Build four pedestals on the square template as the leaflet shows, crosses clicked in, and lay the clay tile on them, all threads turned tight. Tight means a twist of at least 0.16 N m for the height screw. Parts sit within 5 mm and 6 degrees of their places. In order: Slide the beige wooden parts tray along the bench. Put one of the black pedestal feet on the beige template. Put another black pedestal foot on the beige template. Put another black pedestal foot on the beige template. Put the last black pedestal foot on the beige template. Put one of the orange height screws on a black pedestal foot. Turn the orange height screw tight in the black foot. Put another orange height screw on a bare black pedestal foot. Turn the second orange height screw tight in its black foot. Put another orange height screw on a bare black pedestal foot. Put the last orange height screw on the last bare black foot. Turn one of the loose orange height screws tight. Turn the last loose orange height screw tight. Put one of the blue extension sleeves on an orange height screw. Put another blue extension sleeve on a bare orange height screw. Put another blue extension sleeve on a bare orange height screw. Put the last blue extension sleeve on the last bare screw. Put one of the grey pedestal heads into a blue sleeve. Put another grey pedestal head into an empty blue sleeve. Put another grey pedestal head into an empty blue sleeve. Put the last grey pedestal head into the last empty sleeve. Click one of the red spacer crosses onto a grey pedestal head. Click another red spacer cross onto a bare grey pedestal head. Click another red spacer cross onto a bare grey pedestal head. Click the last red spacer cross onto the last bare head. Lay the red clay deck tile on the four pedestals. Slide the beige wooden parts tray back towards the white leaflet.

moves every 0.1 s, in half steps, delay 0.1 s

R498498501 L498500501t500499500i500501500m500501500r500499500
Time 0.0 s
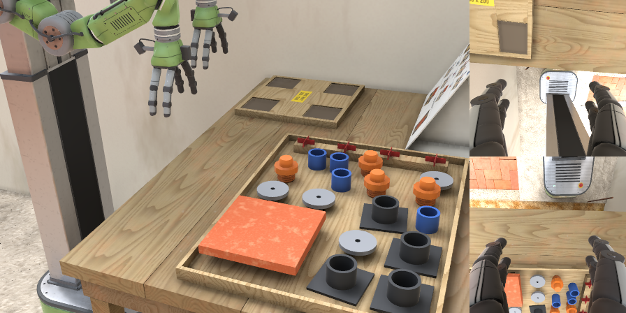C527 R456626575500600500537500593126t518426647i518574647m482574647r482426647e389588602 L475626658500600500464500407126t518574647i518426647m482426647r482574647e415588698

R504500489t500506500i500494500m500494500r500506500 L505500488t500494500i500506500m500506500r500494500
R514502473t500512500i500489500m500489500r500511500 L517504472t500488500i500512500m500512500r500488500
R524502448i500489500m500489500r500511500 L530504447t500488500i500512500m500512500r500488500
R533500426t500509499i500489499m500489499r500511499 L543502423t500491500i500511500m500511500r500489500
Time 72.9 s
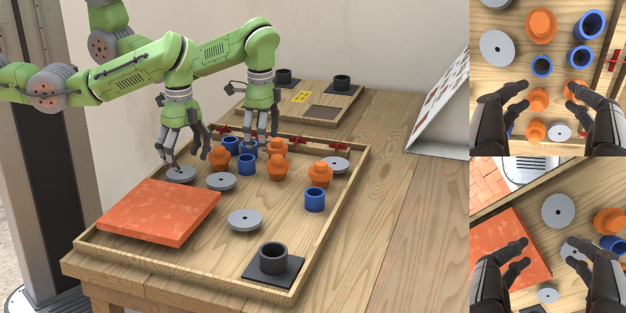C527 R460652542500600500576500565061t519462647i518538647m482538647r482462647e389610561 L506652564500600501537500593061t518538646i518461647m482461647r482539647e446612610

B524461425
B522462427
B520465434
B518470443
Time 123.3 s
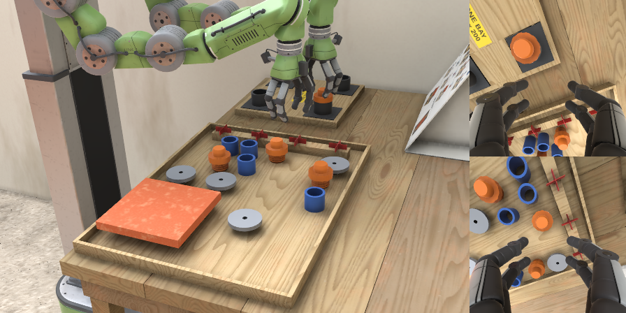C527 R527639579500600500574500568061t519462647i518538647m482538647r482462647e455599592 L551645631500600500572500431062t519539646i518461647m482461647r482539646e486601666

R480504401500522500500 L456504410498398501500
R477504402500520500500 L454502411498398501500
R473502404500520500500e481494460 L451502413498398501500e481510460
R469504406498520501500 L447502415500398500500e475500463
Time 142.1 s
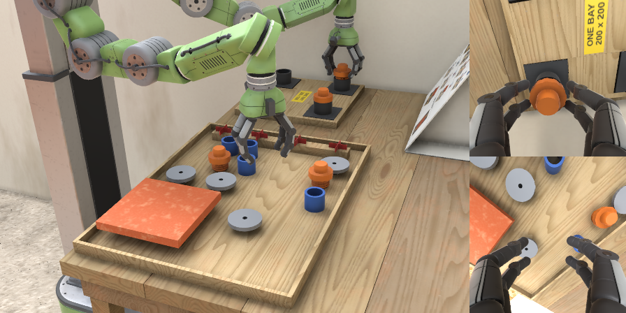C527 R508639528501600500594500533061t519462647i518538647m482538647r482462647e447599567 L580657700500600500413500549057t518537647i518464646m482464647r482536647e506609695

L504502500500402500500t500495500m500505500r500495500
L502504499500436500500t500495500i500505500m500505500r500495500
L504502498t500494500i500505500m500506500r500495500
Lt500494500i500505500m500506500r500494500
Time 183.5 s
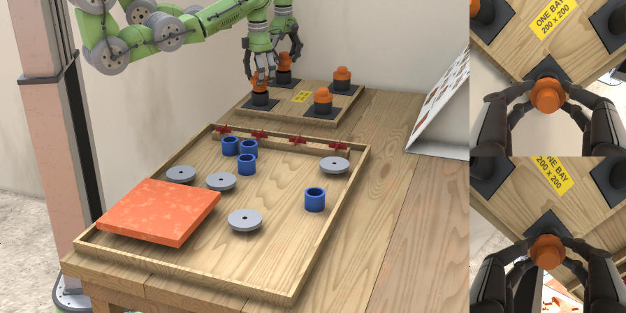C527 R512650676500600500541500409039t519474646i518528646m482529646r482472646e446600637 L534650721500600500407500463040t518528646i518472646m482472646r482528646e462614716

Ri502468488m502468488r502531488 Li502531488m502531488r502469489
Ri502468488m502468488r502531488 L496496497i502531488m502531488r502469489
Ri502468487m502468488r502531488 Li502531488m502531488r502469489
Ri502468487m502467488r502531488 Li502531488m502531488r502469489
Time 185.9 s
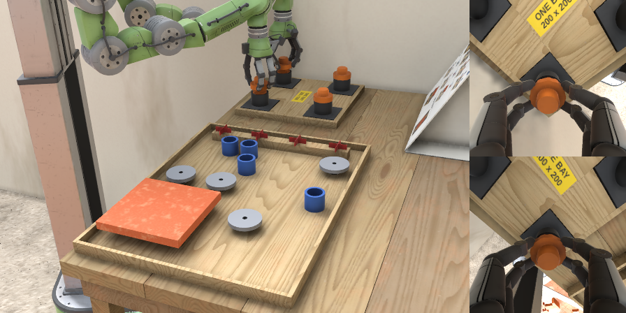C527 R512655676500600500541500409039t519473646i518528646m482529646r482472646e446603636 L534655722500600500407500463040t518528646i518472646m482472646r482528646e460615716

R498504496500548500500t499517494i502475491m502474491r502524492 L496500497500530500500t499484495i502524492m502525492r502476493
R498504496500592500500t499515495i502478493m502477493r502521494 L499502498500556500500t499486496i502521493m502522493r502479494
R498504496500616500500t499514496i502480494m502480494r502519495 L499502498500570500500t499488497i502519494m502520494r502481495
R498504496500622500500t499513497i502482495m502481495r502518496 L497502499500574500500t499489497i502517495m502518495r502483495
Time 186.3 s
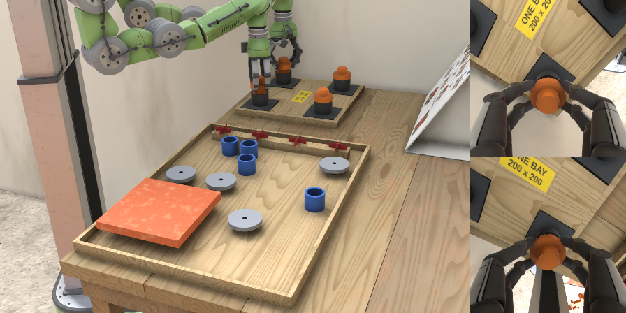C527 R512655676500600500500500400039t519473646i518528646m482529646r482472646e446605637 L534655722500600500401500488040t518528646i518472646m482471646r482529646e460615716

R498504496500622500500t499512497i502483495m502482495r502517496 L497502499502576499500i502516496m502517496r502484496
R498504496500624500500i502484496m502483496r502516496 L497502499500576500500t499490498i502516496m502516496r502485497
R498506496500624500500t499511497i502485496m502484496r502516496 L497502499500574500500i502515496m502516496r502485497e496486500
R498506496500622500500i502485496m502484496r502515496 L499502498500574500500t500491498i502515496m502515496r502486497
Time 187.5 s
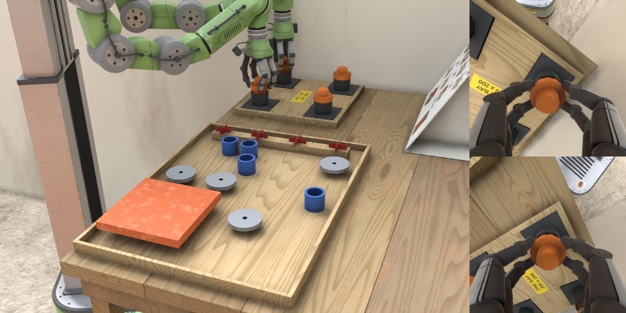C527 R511655675501600500450500586040t518473646i518529646m482530646r482472646e448617638 L534655722500600500492500600041t519529646i518472646m482471646r482529646e458609716

R498504496500622500500i502485497m502485497r502514497 L500502500500574500500i502514497m502514497r502486497
R498506496500622500500i502485496m502484496r502514497 L500502500500574500500i502514497m502514497r502486497e496474502
R498506496500622500500i502485496m502484496r502513497 L499502498500574500500i502514497m502514497r502486497
R498504496500622500500i502485496m502484496r502513497 L499502498500574500500i502514497m502514497r502486497
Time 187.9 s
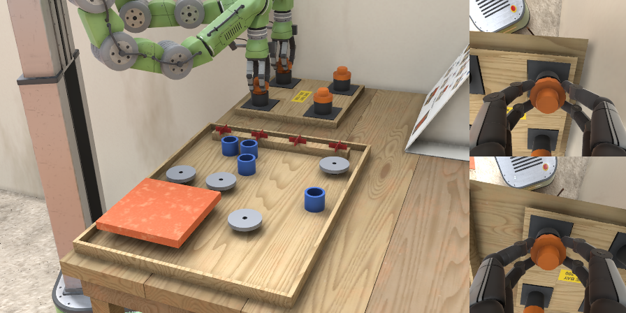C527 R511655676501600500533500594040t518473646i518529646m482530646r482472646e449621639 L534655722500600500544500590041t519529646i518472646m482471646r482529646e458605716

R498504496500624500500i502485496m502484496r502513497 L499502498502574499500i502514497m502514497r502486497
R498506496500616500500i502485496m502484496r502513497 L499502498502568499500i502514497m502514497r502486497
R498504496500574500500i502485496m502484496r502513497 L499502498500544500500i502514496m502515496r502487497
R498504496500530500500t500507499i501489498m501488498r501510498 Lt499493499i502511498m502511498r502490498
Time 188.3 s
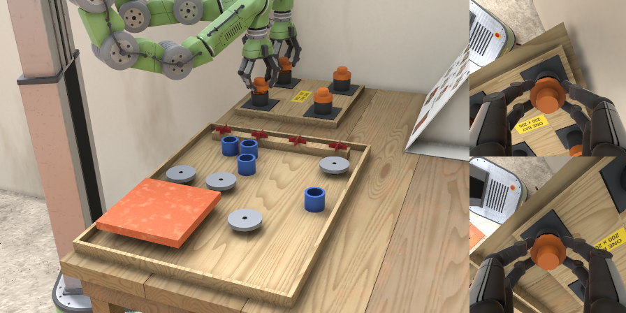C527 R511655676501600499592500540040t518473646i518529646m482530646r482472646e449621639 L534655722501600500581500558041t519529646i518472646m482471646r482529646e457602716

Rt500502499i500496499m500496499r500503499 Lt500498499i501504499m501504499r501496499
Rt500499500i500501500m500501500r500499500 Lt500501500i500499500m500499500r500501500
Rt500499500i500501500m500501500r500499500 Lt500501500i500499500m500499500r500501500
Rt500498500i500502500m500502500r500498500 L499500498t500502500i500498500m500498500r500502500
R498502496t500497500i500502500m500502500r500498500 Lt500502500i500498500m500498500r500502500
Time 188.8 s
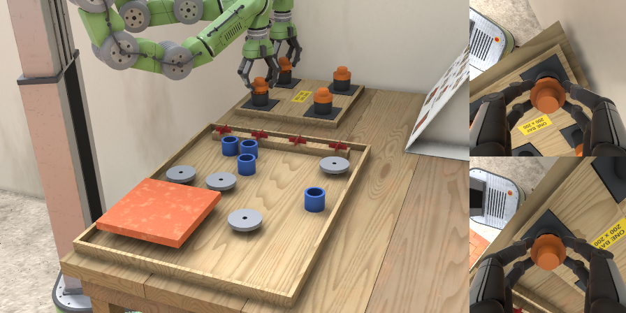C527 R511656676501600500594500535043t519471646i518531646m482532646r482470646e449621639 L534655722500600500584500555044t519530646i518470646m482469646r482531646e457602716

Rt500493500i500505500m500505500r500494500 Lt500505500i500494500m500494500r500505500
Rt500493500i500506500m500505500 Lt500505500i500494500m500495500r500505500
Rm500503500
Rt500498500i500502500
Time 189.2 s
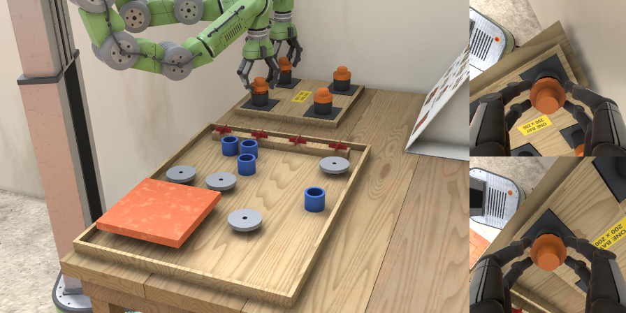C527 R511656675500600499594500535054t519465646i518535646m482536646r482466646e449622639 L534656722500600500583500555053t519535646i518466646m482465646r482534646e457602716

R499498498500494500500m500499500 L499498498500494500500
R499498498500462500500 L499498498500458500500
R499498498500428500500 L499498498500420500500
R498500496500410500500 L498500496500398500500
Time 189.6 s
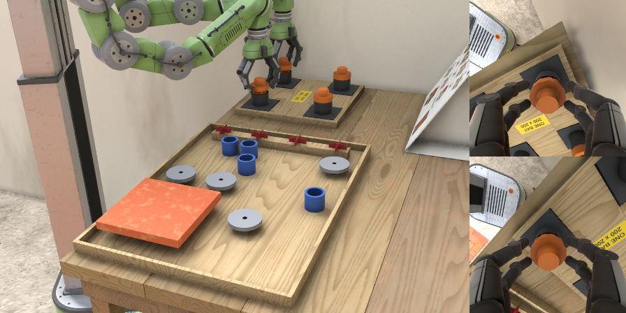C527 R511656676500600499590500545058t519463646i518537646m482537646r482464646e449621639 L534655722500600500576500565057t519536646i518464646m482464646r482536646e457603716

R499500498500408500500 L498500496500394500500
R499500498500406500500 L496498497500394500500
R499500498500406500500e498494501 L497498499500394500500e503512501
R499498498500406500500 L497500499500394500500
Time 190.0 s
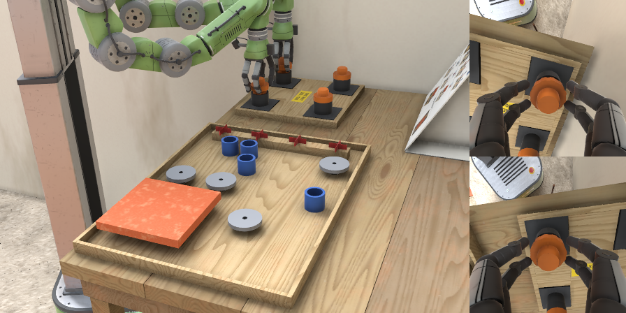C527 R511656675500600499543500590058t519463646i518537646m482536646r482464646e449619638 L534655722500600500512500599057t519536646i518463646m482464646r482536646e458607716

R498498496500406500500 L499500498500394500500
R498498496500406500500 L499500498500394500500
R498500496500408500500 L499498498500394500500
R497500499500408500500 L497498499500394500500
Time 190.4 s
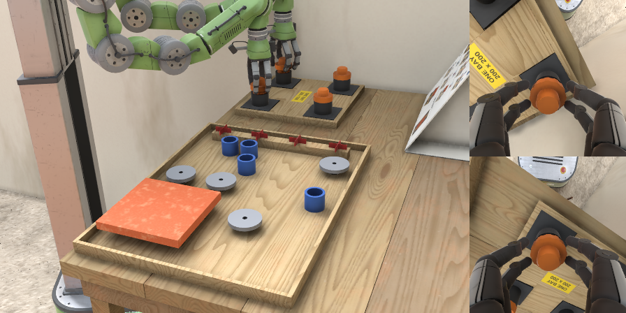C527 R511656675500600500477500597058t519463646i518537646m482536646r482464646e448617638 L534656722500600500440500580057t519536646i518463646m482464646r482536646e459610716

R497500499500406500500t500502500i500497500m500497500r500502500 L496498497500394500500t500498500i500503500m500503500r500497500
R497498499500406500500t500505500i500495500m500495500r500505500 L499498498500394500500t500495500i500505500m500505500r500495500
R499498498500412500500 L499498498500400500500
R499500498500444500500t500505500i500495500m500495500 L497500499500436500500t500496500i500505500m500505500r500495500
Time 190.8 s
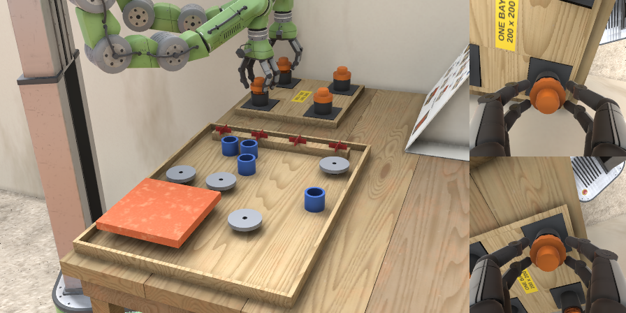C527 R511656675500600500421500562054t519465646i518535646m482534646r482466646e447614637 L534655722500600500401500516053t519535646i518465646m482465646r482535646e460613716

R499500498500478500500t500504500i500495500m500496500r500504500 L497500499499476498500t500496500i500505500m500505500r500495500
Rt500504500i500495500m500496500r500504500 Lt500496500m500505500r500495500
Rt500504500i500499500m500501500r500499500 L498498496t500496500i500499500m500500501r500501500
Rt500502500i500497500m500497500r500503500 Lt500498500i500505499m500505499r500495499
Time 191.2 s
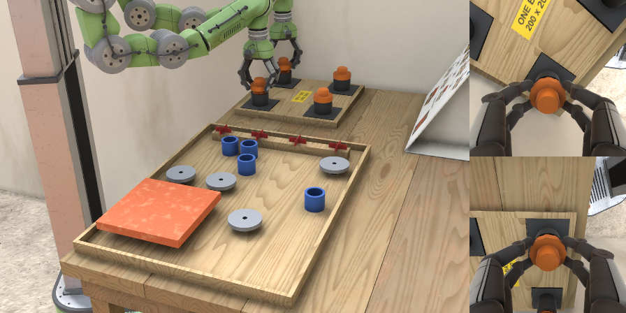C527 R511656676500600500408500540045t519470646i518531647m482531646r482469646e447612637 L534655722500600500401500487045t519530646i518469646m482470647r482530646e460615716

Rt500506499i500491498m500490498r500509498 Lt500494498i500512497m500512497r500489497
R496500497500510500500t500509497i500484496m500484496r500516496 L499500498500510500500t500491497i500518496m500517495r500484496
R499500498500542500500t500510497i500484496m500484496 L497500499500546500500i500516496
R499500498500574500500 L497500499500584500500
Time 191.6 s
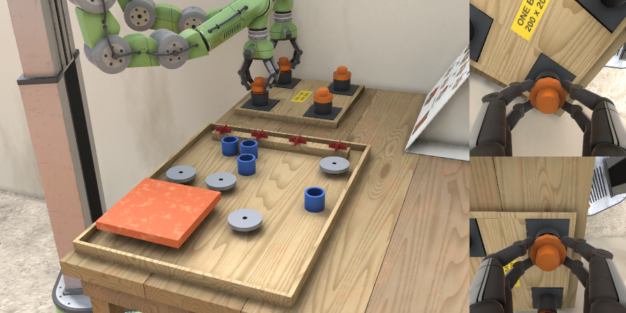C527 R511656675500600500409500542042t519471646i518529646m482530646r482470646e447613637 L534656722500600500400500490042t519529646i518471646m482471646r482530646e460615716

R499500498500592500500r500514497 L496500497500602500500i500514497m500514497
R499500498500594500500 L496500497502606499500
R499500498499594498500 L498500496502606499500
R498500496499594498500e501506502 L499500498500606500500e498494501
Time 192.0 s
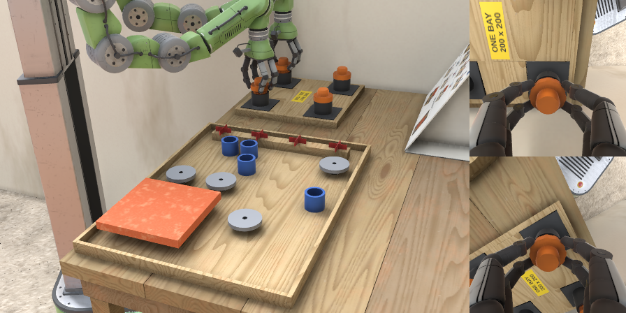C527 R512656676500600500448500586041t519472646i518529646m482529646r482471646e448616638 L534656722500600500416500554042t519529646i518471646m482471646r482529646e459613716

R498500496500594500500 L497500499500606500500
R500500496500594500500 L497500499500606500500
R500500496500594500500 L497500499502608499500
R498500496500594500500 L497500499502608499500
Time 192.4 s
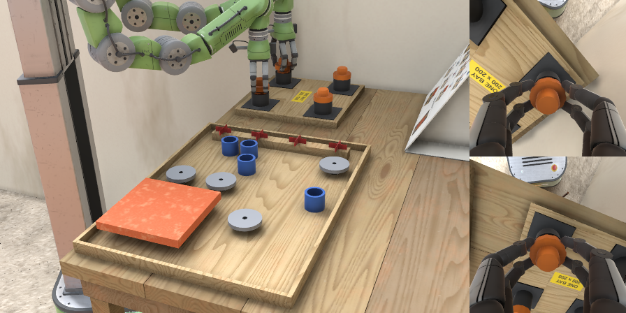C527 R512656675500600499513501599041t519472646i518529646m482529646r482471646e449618638 L534656722500600499476501597042t519529646i518471646m482471646r482529646e459611716

R498500496500594500500 L499500498502606499500
R498500496499594498500 L499500498501606502500
R498500496499594498500 L499500498501606502500
R498500496500586500500 L499500498502596499500
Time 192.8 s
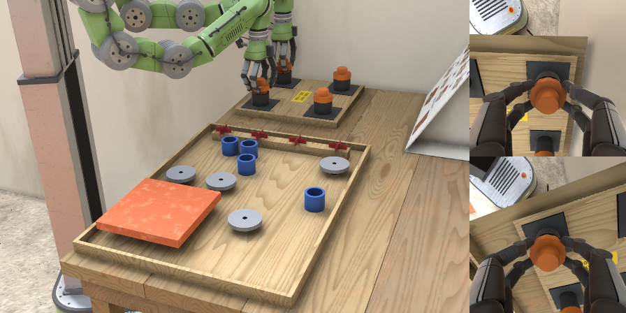C527 R512656675500600499573500569041t519472646i518529646m482529646r482471646e450621638 L534656722500600500550500586042t519529646i518471646m482471646r482529646e458607716

R498500496500552500500 L499500498501560497500
R498500496500518500500t500506499i500490498m500490498r500510498 Lt500494499i500510498m500510498r500490498
R498500496500502500500t500502500i500497500m500497500r500503500 L499498498t500498500i500503500m500503500r500497500
R498498496t500499500i500501500m500501500r500499500 Lt500501500i500499500m500499500r500501500
